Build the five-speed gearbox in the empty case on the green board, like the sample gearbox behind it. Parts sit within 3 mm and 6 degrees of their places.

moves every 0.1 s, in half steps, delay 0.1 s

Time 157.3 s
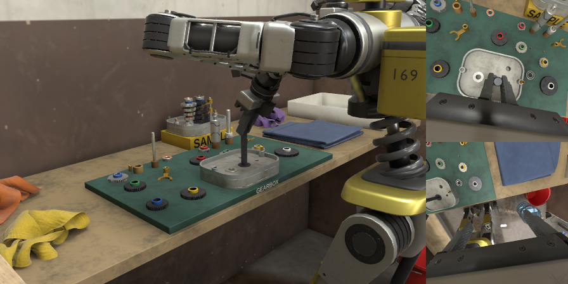C517 R590526558500600500572500570110e656498574 L517574514466587536572500570016e475507462

L500518500
L500516500
L500514500
L500508500
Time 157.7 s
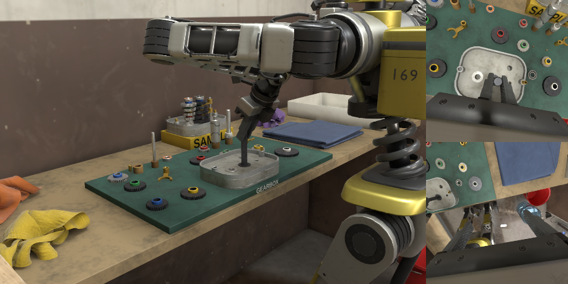C517 R590526558500600500572500570110e656498574 L517577514466587536572500570016e475510463

hold
hold
L500500500500500500510
L500500500500500500509
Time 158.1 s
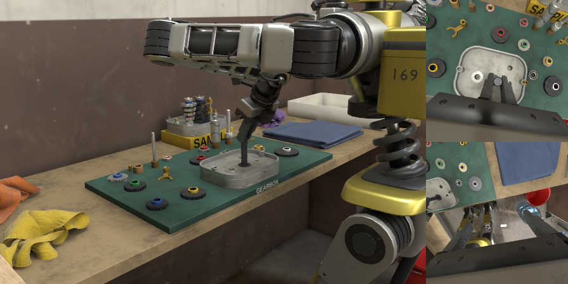C517 R590526558500600500572500570110e656498574 L517578514465587536572500570019e475510463

hold
hold
L500490500
L500470500
L500454500
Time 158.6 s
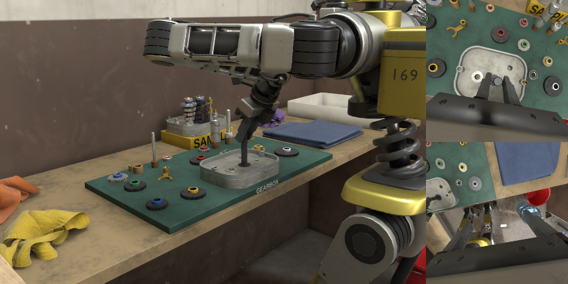C517 R590526558500600500572500570110e656498574 L517577514465587536572500570025e475510463

L503448503e501462496
L516460519500500500515e512468519
L537478544
L554500566
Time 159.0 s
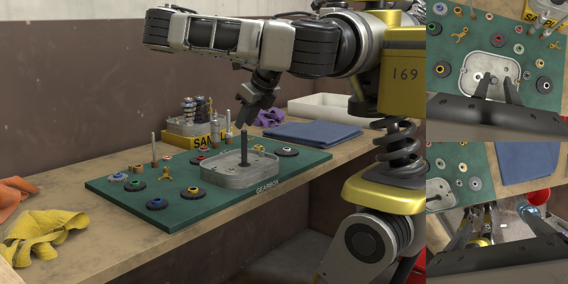C517 R590526558500600500572500570110e656498574 L519568516466587536572499570040e476503463

L565514578
L569524582
L569528582e572522581
L569534582e577524574
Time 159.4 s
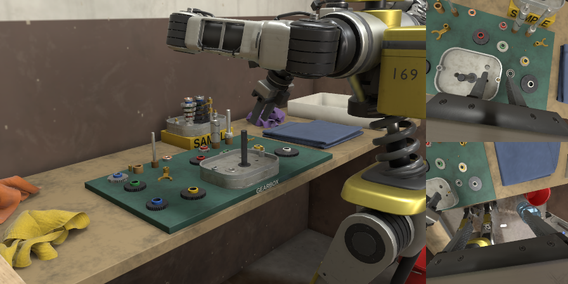C517 R590526558500600500572500570110e656498574 L531570531465587535572500570040e487507481

L568538579e577530563
L567544577e579536558
L561554575e578542547
L551556562e568540534
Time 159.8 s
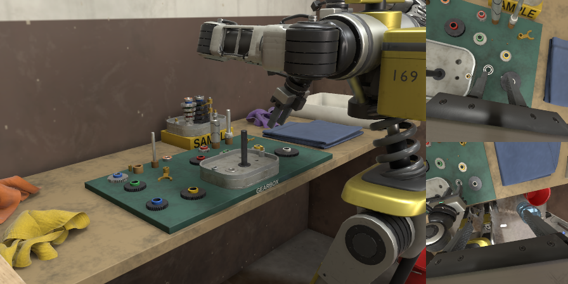C517 R590527558500600500572500570110e655499574 L544577546465587535572500570040e504513495

L535560543e552538522
L519546524
L507530511
L501514503
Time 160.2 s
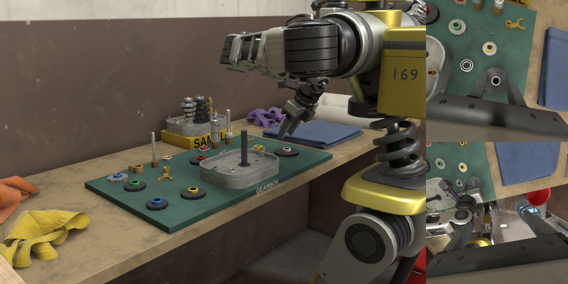C517 R590526558500600500572500570110e656498574 L554589558465587536572500570040e516520501

hold
hold
hold
L500512500
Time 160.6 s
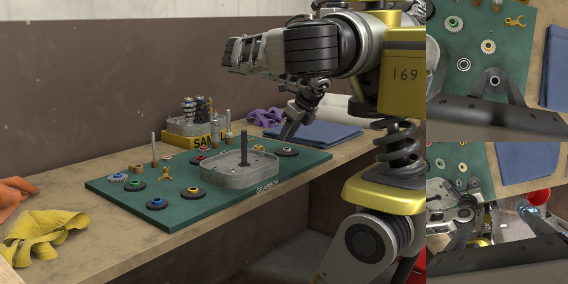C517 R590526558500600500572500570110e656498574 L555591558465587536572500570040e516521501

L500526500
L501536498
L501536498e507530498
L501528498e500534494
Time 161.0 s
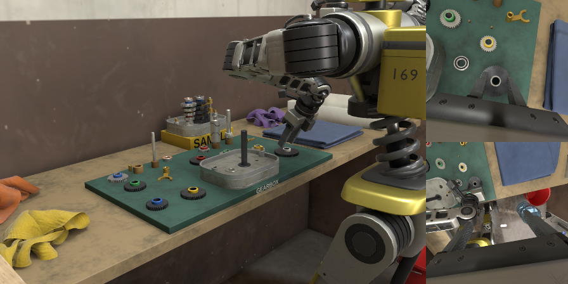C517 R590526558500600500572500570110e656498574 L554596558465587536572500570040e517524501

L500516500e498530493
L498506499e499514497
L500502500
hold
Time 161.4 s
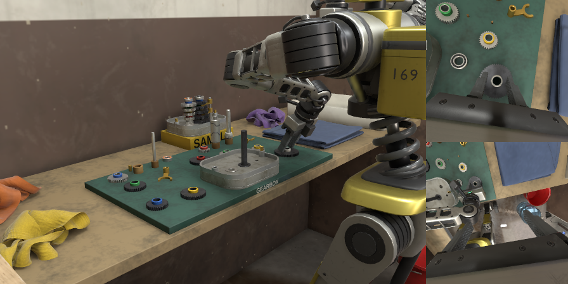C517 R590526558500600500572500570110e656498574 L555600558465587536572500570040e517529500

hold
L500500500500500500460
hold
hold
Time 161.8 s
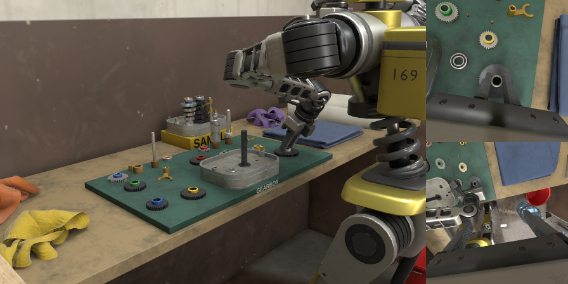C517 R590526558500600500572500570110e656498574 L555600558465587536572500570023e517529500

hold
L500496500
L498482499
L495464496
L483448478
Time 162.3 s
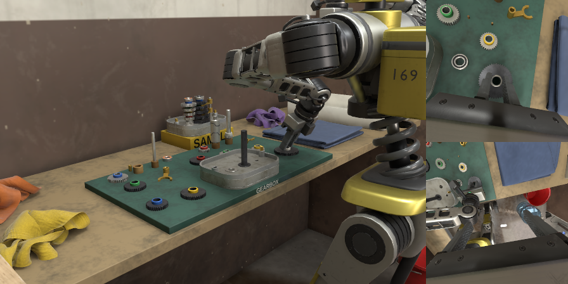C517 R590526559500600500572500570110e656498574 L554598558465587536572500570024e516529500

L468438460
L453432448
L448432440
L443436436
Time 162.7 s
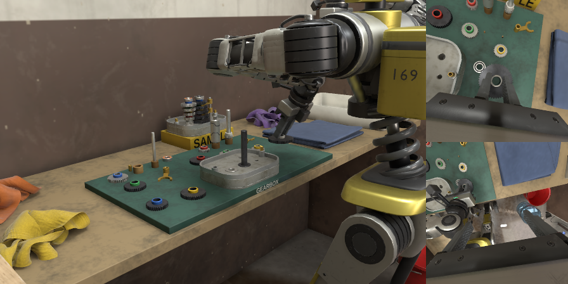C517 R590526558500600500572500570110e656498574 L547585549466587536572500569024e506521496

L442440433
L441442430
L441444430
L439446430e437458429
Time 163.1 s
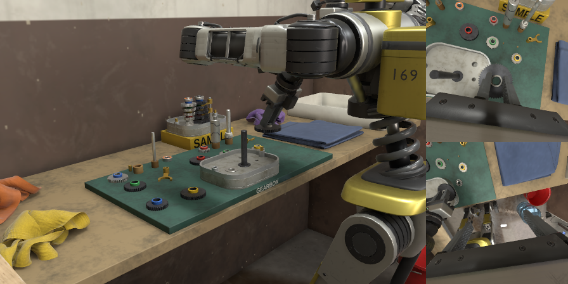C517 R590526558500600500572500570110e656498574 L535572535466587536572499569024e491513486

L437450429
L440460428
L444474434
L457498449
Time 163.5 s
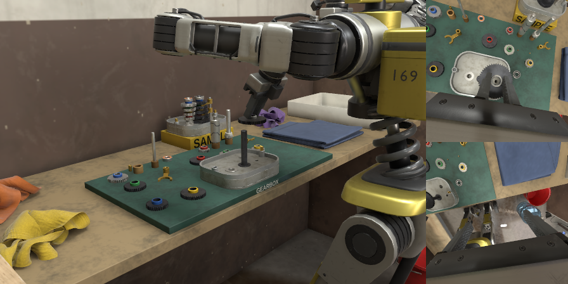C517 R590526558500600500572500570110e655499574 L522563520466587536572499569024e479506470

L475516471
L490520488
L497510497
hold
